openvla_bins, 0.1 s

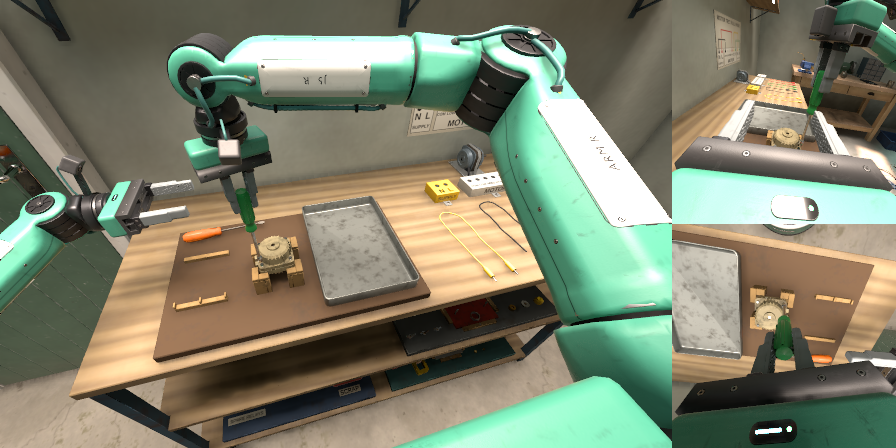R -162 -38 485, -1 73 68, -84 37 -40, 21. L -291 -49 528, 97 -19 18, 26 66 -71, 75. Base. Camera 582, 0 -73 -68

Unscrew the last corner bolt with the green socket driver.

127 128 128 128 159 156 0 128 128 128 128 128 128 175 128 128 128
